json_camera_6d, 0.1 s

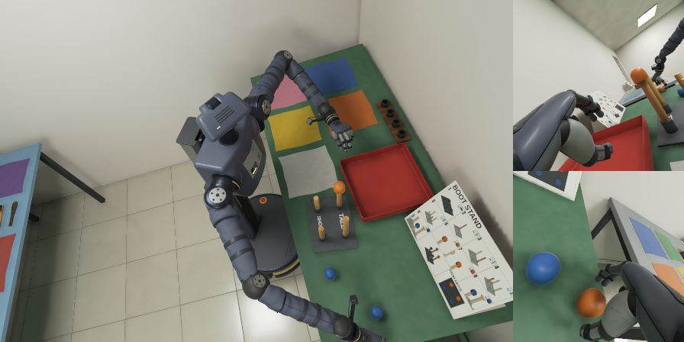R 417 625 1258, 20 50 84, 90 25 -36, 74, tips 15 2 124, 24 91 125, 7 91 125, -10 40 66, -22 40 59. L 402 -102 1547, 34 93 11, -16 -6 99, 44, tips 15 -17 124, 23 -76 125, 6 -77 125, -10 -40 66, -22 -39 59. Base. Camera 1489, -21 -50 -84
{"right": {"position": [0.417, 0.625, 1.258], "rotation": [0.395, -0.830, 0.395, 0.896, 0.254, -0.363], "gripper": 0.074, "thumb": [0.015, 0.002, 0.124], "index": [0.024, 0.091, 0.125], "middle": [0.007, 0.091, 0.125], "ring": [-0.010, 0.040, 0.066], "little": [-0.022, 0.040, 0.059]}, "left": {"position": [0.402, -0.102, 1.547], "rotation": [-0.927, 0.354, -0.126, -0.156, -0.059, 0.986], "gripper": 0.044, "thumb": [0.015, -0.017, 0.124], "index": [0.023, -0.076, 0.125], "middle": [0.006, -0.077, 0.125], "ring": [-0.010, -0.040, 0.066], "little": [-0.022, -0.039, 0.059]}, "base": [0.000, 0.000, 0.000]}

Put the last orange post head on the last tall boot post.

{"right": {"position": [0.418, 0.630, 1.267], "rotation": [0.395, -0.829, 0.395, 0.896, 0.254, -0.364], "gripper": 0.075, "thumb": [0.015, 0.002, 0.124], "index": [0.024, 0.091, 0.125], "middle": [0.007, 0.092, 0.125], "ring": [-0.010, 0.040, 0.066], "little": [-0.021, 0.040, 0.058]}, "left": {"position": [0.402, -0.102, 1.547], "rotation": [-0.927, 0.354, -0.126, -0.156, -0.059, 0.986], "gripper": 0.044, "thumb": [0.015, -0.017, 0.124], "index": [0.023, -0.076, 0.125], "middle": [0.006, -0.077, 0.125], "ring": [-0.010, -0.040, 0.066], "little": [-0.021, -0.039, 0.059]}, "base": [0.000, 0.000, 0.000]}
